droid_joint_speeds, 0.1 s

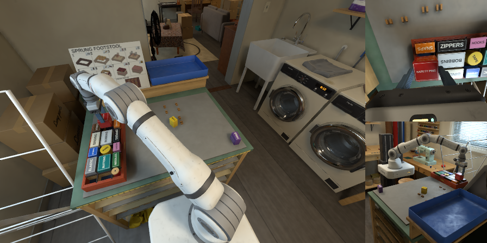R joints -32 56 50 0 73 123, 671 381 152, 0 0 -100, -100 2 0, 65. Torso joints 544. Base. Camera 0 127 715, 65 -20 -73, -30 -95 0

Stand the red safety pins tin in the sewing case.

[0.00, 0.05, 0.17, 0.03, -0.25, 0.00, 0.45, 0.001, 0.000, 0.000, 0.00]
